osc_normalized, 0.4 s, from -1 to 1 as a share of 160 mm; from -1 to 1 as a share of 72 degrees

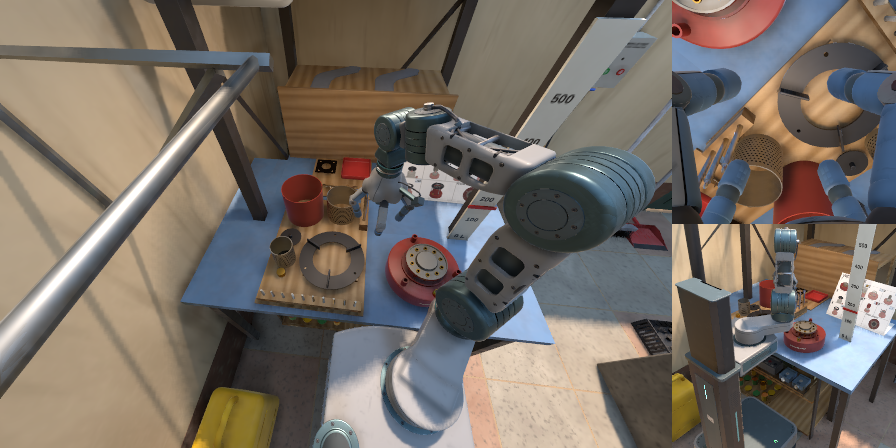R 449 102 283, 0 0 -100, 0 100 0, 94, tips 0 -56 157, 57 0 157, 0 57 157, -57 0 157. Base. Head 7 53. Camera 14 172 793, 60 7 -79, 12 -99 0

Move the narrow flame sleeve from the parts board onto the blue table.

[-0.056, 0.586, -0.271, 0.003, 0.002, -0.008, -0.18, 0.000, 0.000, 0.000, 0.000, 0.000, 0.000, 0.000, 0.000, 0.000, 0.000, 0.000, 0.000, 0.000, 0.000, 0.000, 0.000, 0.000]
